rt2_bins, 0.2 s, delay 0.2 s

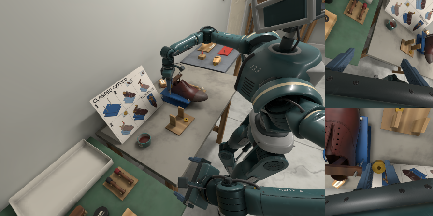R 505 -166 1032, 0 1 -100, 6 100 1, 28. L 332 412 1077, 56 -48 -68, -29 -88 38, 110. Base. Camera 296 684 1634, 23 -71 -66, -97 -23 -9

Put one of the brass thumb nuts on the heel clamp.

0 137 111 132 127 128 152 255 128 128 128 128 128 128 0 128 128 128
